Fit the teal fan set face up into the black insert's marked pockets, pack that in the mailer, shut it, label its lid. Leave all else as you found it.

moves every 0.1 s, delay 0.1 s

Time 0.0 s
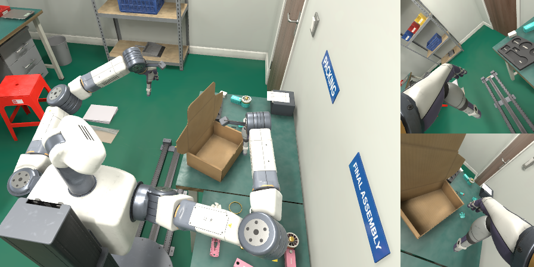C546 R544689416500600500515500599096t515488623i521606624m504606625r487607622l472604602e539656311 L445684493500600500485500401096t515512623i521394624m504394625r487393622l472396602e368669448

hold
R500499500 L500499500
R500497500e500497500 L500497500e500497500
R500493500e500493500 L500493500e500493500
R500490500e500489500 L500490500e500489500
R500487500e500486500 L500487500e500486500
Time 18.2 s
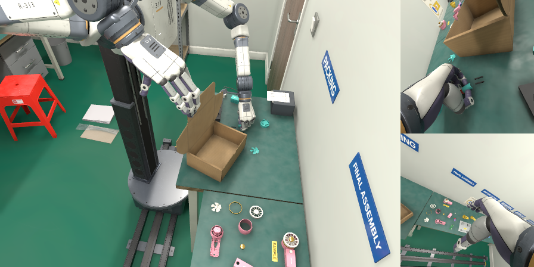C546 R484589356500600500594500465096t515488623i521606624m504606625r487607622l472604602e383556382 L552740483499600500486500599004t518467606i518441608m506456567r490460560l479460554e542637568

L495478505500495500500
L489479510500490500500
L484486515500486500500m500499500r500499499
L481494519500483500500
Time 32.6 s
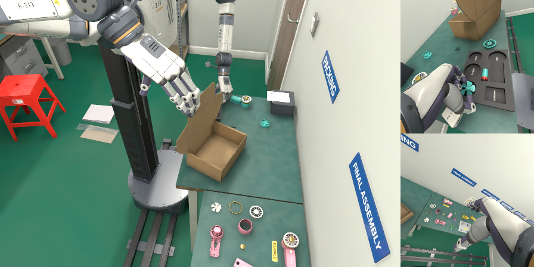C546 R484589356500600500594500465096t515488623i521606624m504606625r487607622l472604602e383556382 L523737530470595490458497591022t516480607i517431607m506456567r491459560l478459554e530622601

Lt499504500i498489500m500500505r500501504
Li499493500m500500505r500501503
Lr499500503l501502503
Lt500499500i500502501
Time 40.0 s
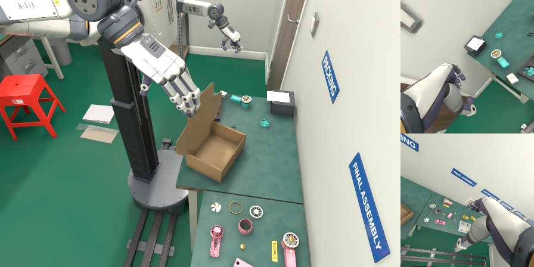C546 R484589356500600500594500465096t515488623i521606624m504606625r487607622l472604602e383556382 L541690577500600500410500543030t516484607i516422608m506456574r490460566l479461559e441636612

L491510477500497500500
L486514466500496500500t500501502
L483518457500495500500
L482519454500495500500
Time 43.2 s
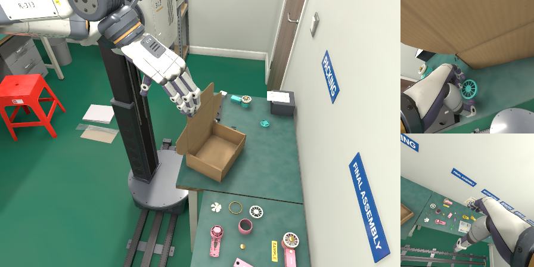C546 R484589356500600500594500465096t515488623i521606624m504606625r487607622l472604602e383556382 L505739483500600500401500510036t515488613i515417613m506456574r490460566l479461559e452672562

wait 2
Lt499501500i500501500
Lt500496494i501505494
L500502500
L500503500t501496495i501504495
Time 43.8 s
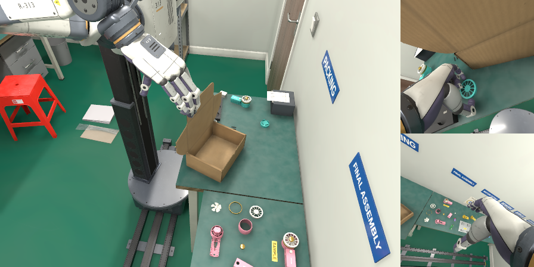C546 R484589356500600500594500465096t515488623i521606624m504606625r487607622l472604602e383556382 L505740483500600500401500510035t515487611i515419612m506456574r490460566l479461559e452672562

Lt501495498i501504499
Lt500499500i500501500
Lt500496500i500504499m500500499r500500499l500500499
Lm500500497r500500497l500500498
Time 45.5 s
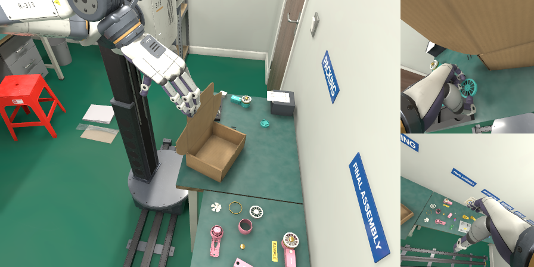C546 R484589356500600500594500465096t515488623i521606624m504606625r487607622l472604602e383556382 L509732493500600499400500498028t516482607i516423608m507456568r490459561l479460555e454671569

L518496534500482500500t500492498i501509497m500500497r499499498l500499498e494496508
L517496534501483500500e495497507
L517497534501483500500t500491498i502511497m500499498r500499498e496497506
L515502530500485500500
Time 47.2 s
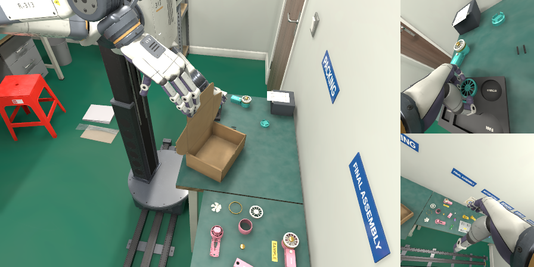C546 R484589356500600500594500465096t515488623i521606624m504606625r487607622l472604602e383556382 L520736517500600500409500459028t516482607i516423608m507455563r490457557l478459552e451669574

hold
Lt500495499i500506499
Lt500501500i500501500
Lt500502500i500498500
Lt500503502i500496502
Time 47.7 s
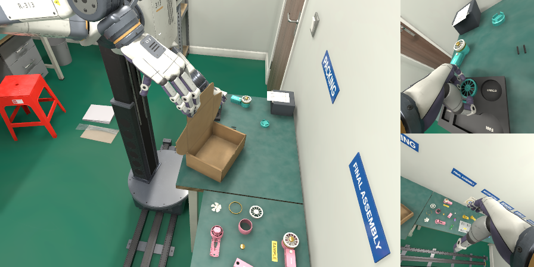C546 R484589356500600500594500465096t515488623i521606624m504606625r487607622l472604602e383556382 L520736517500600500409500459028t516483607i516424608m507455563r490457557l478459552e451669574

Lt499503502m500500501r500500501l500500501
Lm500501505r500500503
Lt500501500m500502507r500502506l501502505
Li499500500m500501508r500501504l500501504
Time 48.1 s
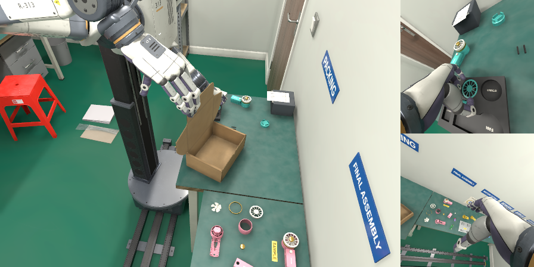C546 R484589356500600500594500465096t515488623i521606624m504606625r487607622l472604602e383556382 L520736517500600500409500459033t515486609i516420610m507456566r490457559l478459553e451669574

Lm500500506r500500503l500501502
Lr500502503l500500502
Lr500502504
L500495500r500501503
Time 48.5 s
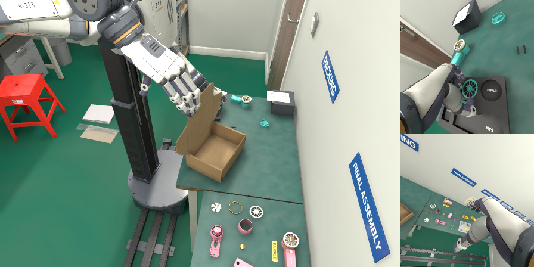C546 R484589356500600500594500465096t515488623i521606624m504606625r487607622l472604602e383556382 L520736517500600500409500459033t516486609i515420610m507456573r490459564l478460557e451669574

L500487500m500500501l501500502
L500478500
L499473500e499498505
L500477500
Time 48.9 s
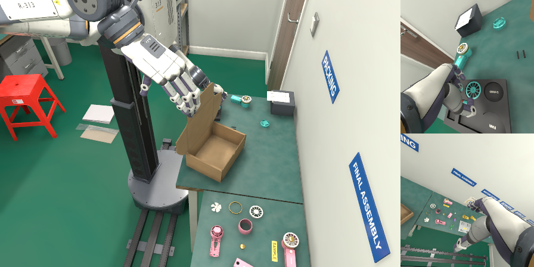C546 R484589356500600500594500465096t515488623i521606624m504606625r487607622l472604602e383556382 L520729517501600499409500459033t516486609i515420610m507456574r490460566l479460559e450668575

L500488500
L500497500
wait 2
Lt500500501i500499502
Lt501504507i501494508m499499511
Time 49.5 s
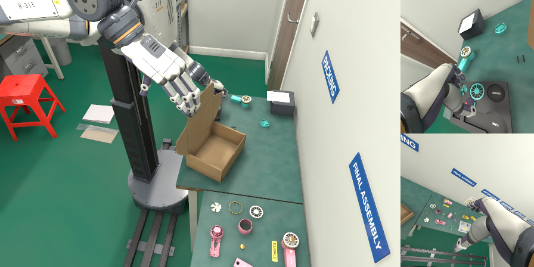C546 R484589356500600500594500465096t515488623i521606624m504606625r487607622l472604602e383556382 L520725517500600500409500459033t516486609i515420610m507456574r490460566l479460559e450668576

Lt502512514i502484514m498487534
Lt499521513i506479511m499457547
Lt499521507i505482505m501443538
Lt499513501i506492501m502453517
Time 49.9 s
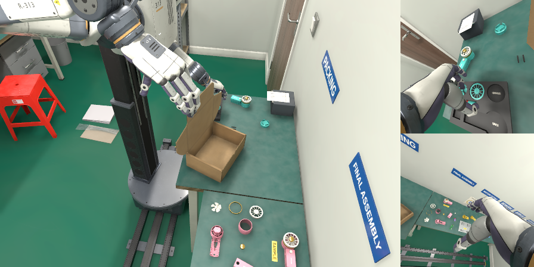C546 R484589356500600500594500465096t515488623i521606624m504606625r487607622l472604602e383556382 L520725517500600500409500459072t516502623i519399624m505432618r490460566l479460559e450668576

Lt500506499i504498500m501474502
hold
hold
hold
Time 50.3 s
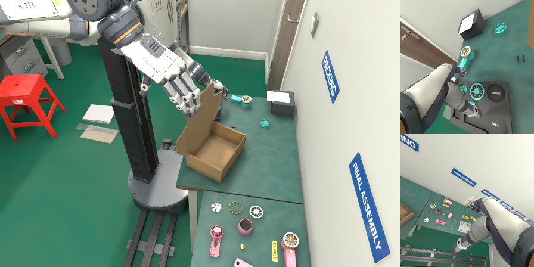C546 R484589356500600500594500465096t515488623i521606624m504606625r487607622l472604602e383556382 L520725517500600500409500459096t516512623i524398625m506394625r490460566l479460559e450668576

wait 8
L503495499500504500500t499485501i500507500m500510500
L506489498500509500500t499483501i500510500m500512500
L510482497500514500500t500485501m500512500
L512478496500518500500t500488500i500509499m500512500
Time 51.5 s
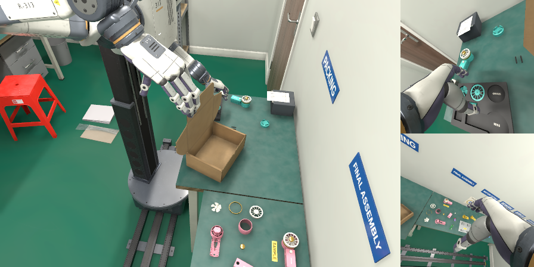C546 R484589356500600500594500465096t515488623i521606624m504606625r487607622l472604602e383556382 L521723517501600500407500464082t515500624i523405626m506402625r490460566l479460559e451668577

L514476496500519500500i500510500m500512500
L515476495500520500500t500493500i500501500m500501500
L518479493500519500500t500498500i500503500m500503500e532496518
L522483491500519500500t500497500
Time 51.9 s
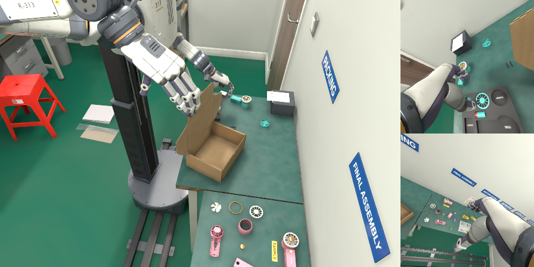C546 R484589356500600500594500465096t515488623i521606624m504606625r487607622l472604602e383556382 L527713515500600500400500490059t515489624i523415626m506415625r490460566l479460559e460666585

L528488488500520500500t500494500i500505500m500506500r500500498l500500499
L534493484500520500500t500499500i501500500m500501500r500501500l500500501
L540498480500519500500t500503500i500501500m500501500r500500501
L544503478500519500500t500504500i500501500r500500501
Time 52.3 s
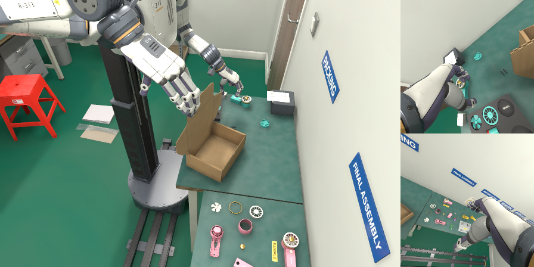C546 R484589356500600500594500465096t515488623i521606624m504606625r487607622l472604602e383556382 L538708510500600500402500519052t515484624i524417626m506417625r490460565l479460559e476665589

L547507476500519500500
L549510475499518500500e549494486
L550511475499517500500
L549513475500516500500
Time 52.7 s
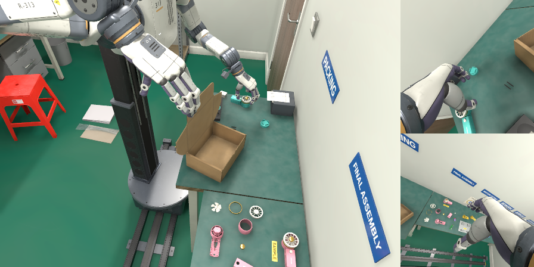C546 R484589356500600500594500465096t515488623i521606624m504606625r487607622l472604602e383556382 L558710500500600500411500545056t515488624i524418626m506417625r490460566l479460560e496664585

L548515475500516500500
L544517476499515500500
L531523484499510500500
L518530490499506500500
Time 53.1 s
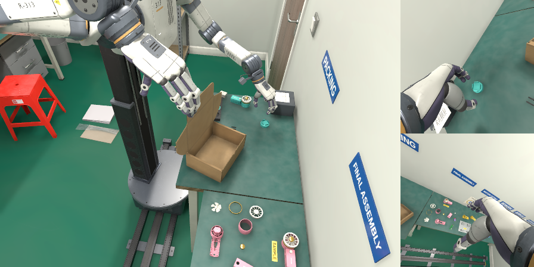C546 R484589356500600500594500465096t515488623i521606624m504606625r487607622l472604602e383556382 L578716490500600500423500564056t515488624i524418626m506417625r490460566l479460560e514661575

L505529496
L501522499
L499512501
L499504500
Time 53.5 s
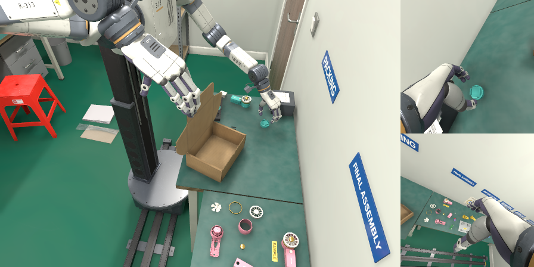C546 R484589356500600500594500465096t515488623i521606624m504606625r487607622l472604602e383556382 L583727488499600500427500568056t515488624i524418626m506417625r490460566l479460560e516661569

hold
hold
L499505500501500500500
L499510500
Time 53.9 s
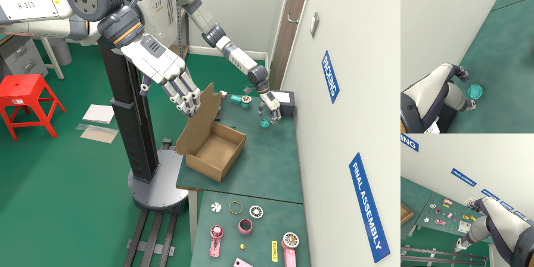C546 R484589356500600500594500465096t515488623i521606624m504606625r487607622l472604602e383556382 L582728488500600500427500568056t515488624i524418626m506417625r490460566l479460560e516661569

L499513500
L500513500
L500513500
L500511500500500499500
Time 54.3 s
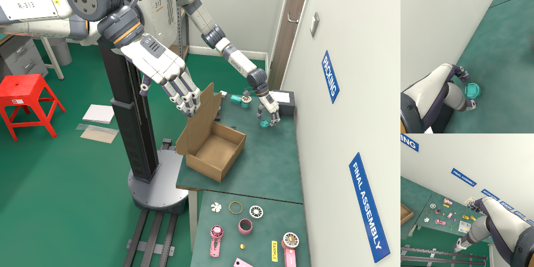C546 R484589356500600500594500465096t515488623i521606624m504606625r487607622l472604602e383556382 L582732488500600501427499568056t515488624i524418626m506417625r490460566l479460560e515662567

L500509500
L500506500
L500503500
hold
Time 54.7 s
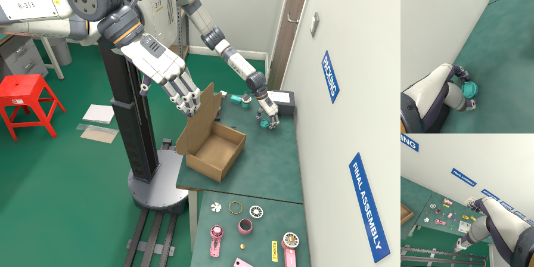C546 R484589356500600500594500465096t515488623i521606624m504606625r487607622l472604602e383556382 L582736488500600500427500568056t515488624i524418626m506417625r490460566l479460560e515663565

hold
Lt500495500i500505500m500505500
hold
Lt500495500i500505500m500505500
Lt500496500i500505500m500505500
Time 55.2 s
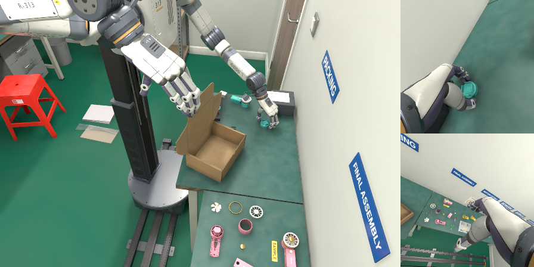C546 R484589356500600500594500465096t515488623i521606624m504606625r487607622l472604602e383556382 L582737488500600501427500568049t515485624i524421626m506421625r490460566l479460560e515663565

Lt500496500i500505500m500505500
Lt500496500i500506500m500505500
Lt500496500i500506500m500505500
Lt500501500i500501500m501502500
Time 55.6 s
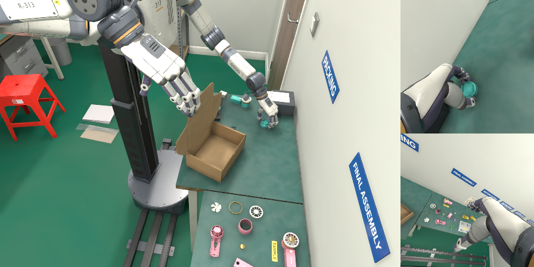C546 R484589356500600500594500465096t515488623i521606624m504606625r487607622l472604602e383556382 L582736488500600501427500568040t515482624i524427626m506426625r490460566l479460560e515663565

Lt500495499i500502499l500500499
Lt501490499i499504499m500503499r500500497l500500498
Lt501486498i499506499m500504498l501500497
Lt501488498m499505498r500500497
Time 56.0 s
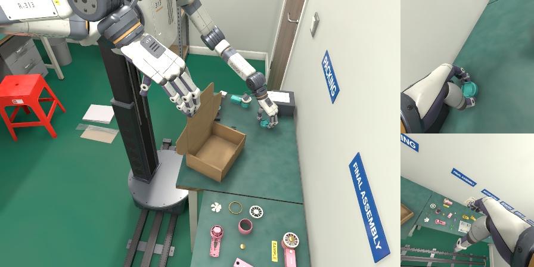C546 R484589356500600500594500465096t515488623i521606624m504606625r487607622l472604602e383556382 L582736488500600501427500568039t515481624i524428625m507427626r490460565l478460559e515663565

Lt501488498i499508499m500507498r500500497l501499498
Lr500500497l501500498
Lr500500497l500500498
L500499500
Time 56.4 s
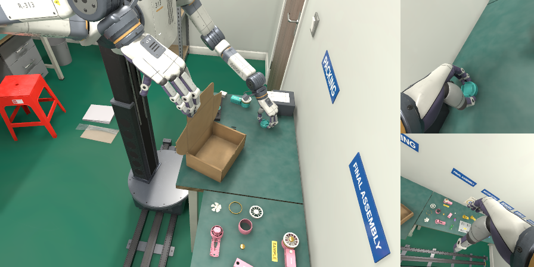C546 R484589356500600500594500465096t515488623i521606624m504606625r487607622l472604602e383556382 L582736488500600501427500568037t515480624i524428626m506428625r490460562l479460556e515663565

L500492500r500500497l500500498
L500482501
L500469500m500506499r500499497l500499498
L498461501
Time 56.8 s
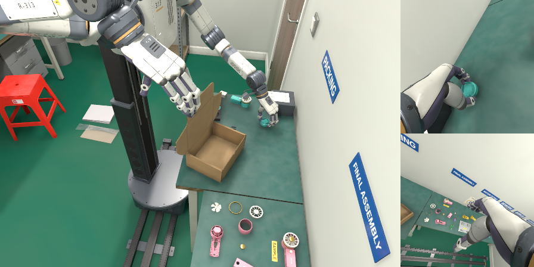C546 R484589356500600500594500465096t515488623i521606624m504606625r487607622l472604602e383556382 L582733488501600501427500568037t515480625i524428626m506428625r490460559l479460553e515663567

L491459504
L480463509r499499499l500499498
L468476514
L458489519
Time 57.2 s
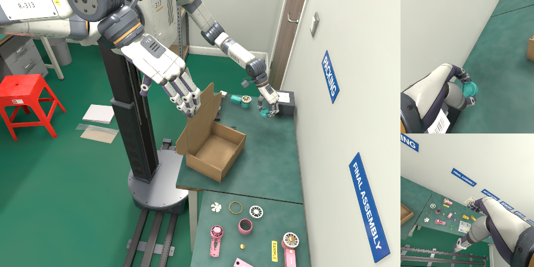C546 R484589356500600500594500465096t515488623i521606624m504606625r487607622l472604602e383556382 L578717490501600500427500568037t515480625i524428626m506428626r490459557l478459552e514660575

L453499522r500498499e474497533
L452503522e473495532
L452506521
L452506521
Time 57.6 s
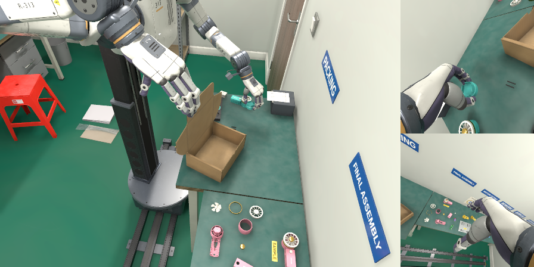C546 R484589356500600500594500465096t515488623i521606624m504606625r487607622l472604602e383556382 L559714498501600500427500568037t515480625i524428626m506428626r490457556l478458551e503659588

L451506521
L452506520
L452507519
L452509515
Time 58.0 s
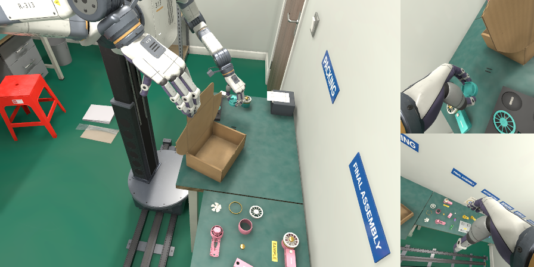C546 R484589356500600500594500465096t515488623i521606624m504606625r487607622l472604602e383556382 L539717506501600500427500568037t515480625i524428626m506428626r490457556l478458550e489656599

L456513503
L463517490
L477522481501500500500
L491523478
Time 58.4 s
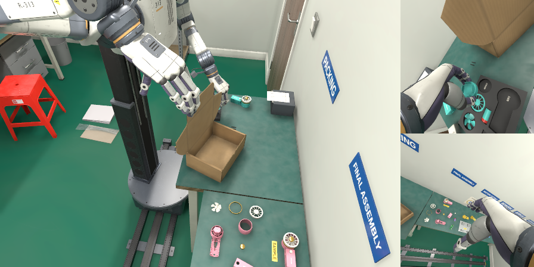C546 R484588356500600500594500465096t515488623i521606624m504606625r487607622l472604602e383556382 L521722508501600500427500568037t515480625i524428626m506428626r490457556l478458550e475656601

L500518484
L501513494
L500507500
hold
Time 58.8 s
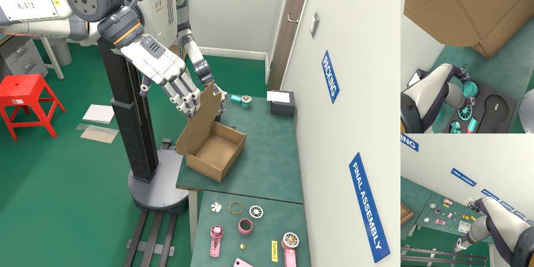C546 R484589356500600500594500465096t515488623i521606624m504606625r487607622l472604602e383556382 L519730502501600501427500568037t515480625i524428626m506428626r490457556l478458550e472662594

hold
hold
L501502500
L501505500
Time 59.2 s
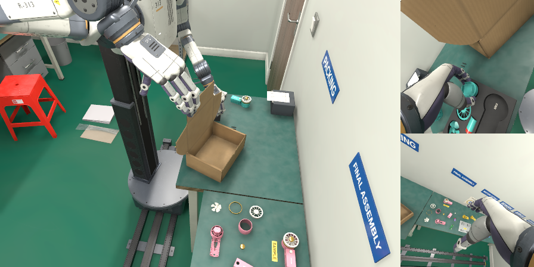C546 R484589356500600500594500465096t515488623i521606624m504606625r487607622l472604602e383556382 L518730502501600501427500568037t515480625i524428626m506428626r490457556l478458550e472662594

L501505500499500500500
L501504499
hold
L500501500
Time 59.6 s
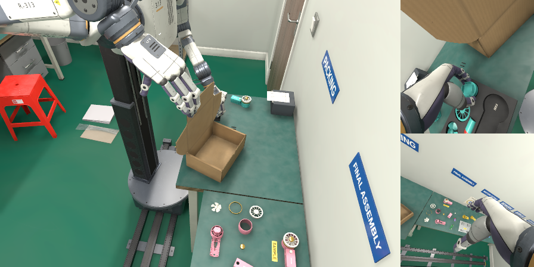C546 R484589356500600500594500465096t515488623i521606624m504606625r487607622l472604602e383556382 L519732502501600500427500568037t515480625i524428626m506428626r490457556l478458550e472662594

hold
hold
Lt501494499i500503499m500503499
Lt500499500i500500501m500501500
Lt500502500i500498500m500498500
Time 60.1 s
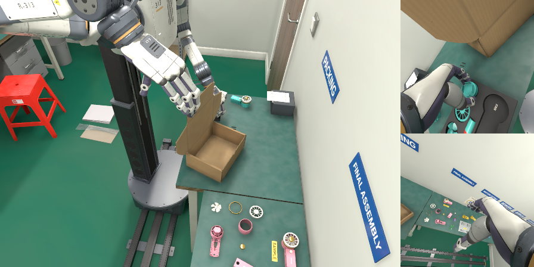C546 R484589356500600500594500465096t515488623i521606624m504606625r487607622l472604602e383556382 L519732502501600500427501568038t515481624i524428626m506428626r490457556l478458550e472662594

Lt500504500i500496500m500496500
Lt500506500i500491500m500492500r500501502l500501501
Lt500506500i500491500m500494500r500503503l501502505
Li500492499r500502506l500501504
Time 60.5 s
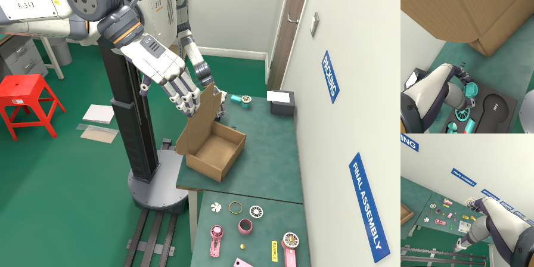C546 R484589356500600500594500465096t515488623i521606624m504606625r487607622l472604602e383556382 L519732502501600500427501568048t515486625i524423626m506422626r490458557l478459551e472662594

Lr500501504l501502504
Lt500500499i500499499l501501504
Li500502500m500499499r500500502l501501504
Lt500497500i500501501m500501500r500500505
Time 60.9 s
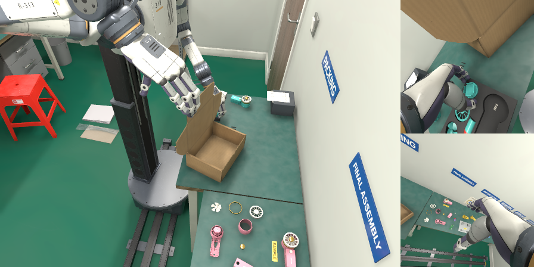C546 R484589356500600500594500465096t515488623i521606624m504606625r487607622l472604602e383556382 L519732502501600500427500568054t515488624i524418625m506421625r490459561l479461557e472662594

Lt500492500i500503500m500503499r500500503
Lt501488499i500504500m500506499r500499499l500499498
L500497500t501491499m500503499r500500498l501500498
L500491500t500501500i500498500m500497500r500500499l500500499
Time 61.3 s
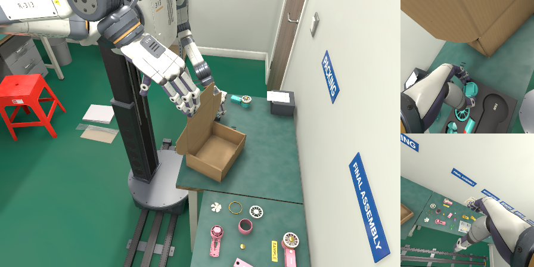C546 R484589356500600500594500465096t515488623i521606624m504606625r487607622l472604602e383556382 L519732502501600500427500568042t515480624i524421625m506425624r490459563l479461558e472662594

L504483503500502500500t499512501i500493500m500490501r500500502l500500502
L511476508500504500500t499514501i500492500m500490501r500500502l500500502e521488516
L522477516500507500500r500500502e535480523
L532485524500511500500m500497500l500500501
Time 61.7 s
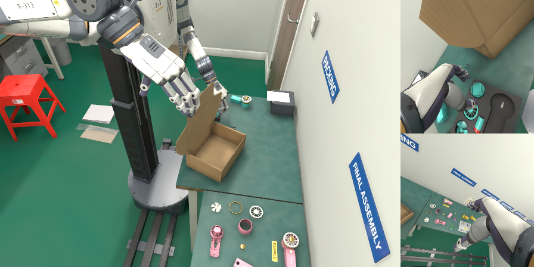C546 R484589356500600500594500465096t515488623i521606624m504606625r487607622l472604602e383556382 L522724504501600500430500571059t515490624i524415625m506415625r490459565l479461559e476660597

L539491529500514500500r500500501
L542493530500516500500
L542493528500516501500
L541492525500516501500
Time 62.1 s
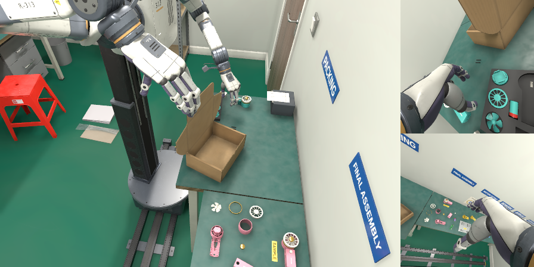C546 R484589356500600500594500465096t515488623i521606624m504606625r487607622l472604602e383556382 L538720516501600500446500584063t515492624i524414625m506414625r490459566l478461560e495645608

L539491520500517501500
L536491515500518501500
L534493510500517501500
L533495508499517500500
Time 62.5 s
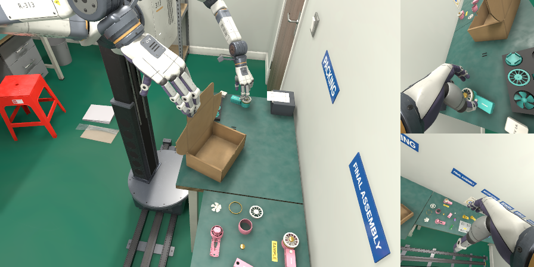C546 R484589356500600500594500465096t515488623i521606624m504606625r487607622l472604602e383556382 L554717524500600501468499595064t515492624i524414625m506414625r490459566l478461560e513630611

L524501504499514500500
L511509501499508500500
L501511500
L499506500
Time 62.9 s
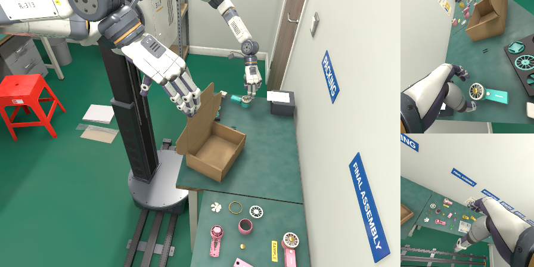C546 R484589356500600500594500465096t515488623i521606624m504606625r487607622l472604602e383556382 L562719526500600500484500599064t515492624i524414625m506414625r490459566l478461560e519628608

hold
hold
hold
L500505499
L499510499501500501500
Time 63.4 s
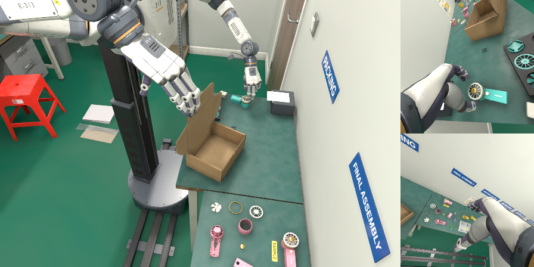C546 R484589356500600500594500465096t515488623i521606624m504606625r487607622l472604602e383556382 L562719526500600500484500599064t515492624i524414625m506414625r490459566l478461560e519629607

L499514499
L499514499
L500514500
L500512500
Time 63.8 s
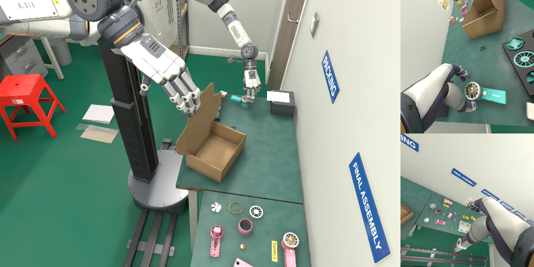C546 R484589356500600500594500465096t515488623i521606624m504606625r487607622l472604602e383556382 L562724526499600501484499599064t515492624i524414625m506414625r490459566l478461560e520632605

L500510500
L500507500
L500504500
hold
